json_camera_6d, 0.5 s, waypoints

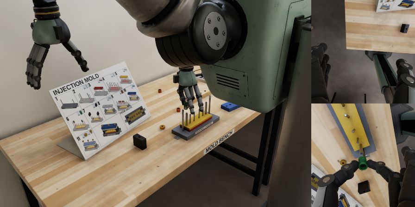R 129 -2 1122, 4 92 40, 45 34 -83, 13, tips 0 -17 144, 23 78 145, 0 14 146, -23 82 144. L -261 -82 726, 4 89 45, 72 -33 61, 126, tips 0 76 145, 23 -74 147, 0 -74 147, -23 -74 147. Base. Camera 655, -4 -89 -45
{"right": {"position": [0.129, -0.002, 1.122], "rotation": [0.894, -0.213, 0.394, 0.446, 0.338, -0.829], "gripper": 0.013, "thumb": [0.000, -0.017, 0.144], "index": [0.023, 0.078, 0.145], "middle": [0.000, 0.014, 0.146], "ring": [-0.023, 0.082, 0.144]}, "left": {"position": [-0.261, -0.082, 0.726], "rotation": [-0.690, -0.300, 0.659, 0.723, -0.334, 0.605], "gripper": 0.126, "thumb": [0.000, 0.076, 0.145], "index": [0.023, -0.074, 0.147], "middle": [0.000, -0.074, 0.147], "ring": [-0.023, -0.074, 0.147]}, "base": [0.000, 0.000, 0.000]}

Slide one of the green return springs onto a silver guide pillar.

{"right": {"position": [0.128, 0.006, 1.126], "rotation": [0.893, -0.218, 0.394, 0.448, 0.335, -0.829], "gripper": 0.000, "thumb": [0.000, -0.009, 0.142], "index": [0.023, 0.078, 0.145], "middle": [0.000, 0.003, 0.142], "ring": [-0.023, 0.082, 0.144]}, "left": {"position": [-0.262, -0.082, 0.726], "rotation": [-0.690, -0.299, 0.659, 0.722, -0.335, 0.605], "gripper": 0.126, "thumb": [0.000, 0.076, 0.145], "index": [0.023, -0.074, 0.147], "middle": [0.000, -0.074, 0.147], "ring": [-0.023, -0.074, 0.147]}, "base": [0.000, 0.001, 0.000]}
